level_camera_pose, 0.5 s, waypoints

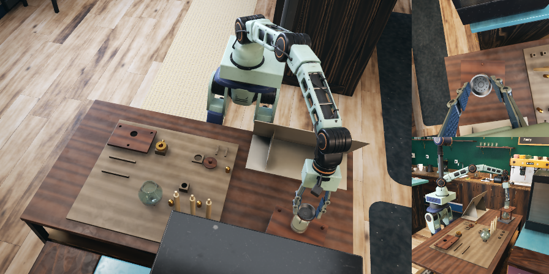R 330 993 511, -4 98 -21, -99 -1 16, 57. Base. Camera 2060, 1 78 63, 100 -1 0
R582748378496598479401499516057 B500500500

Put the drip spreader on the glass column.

R582750378496598480401500516048
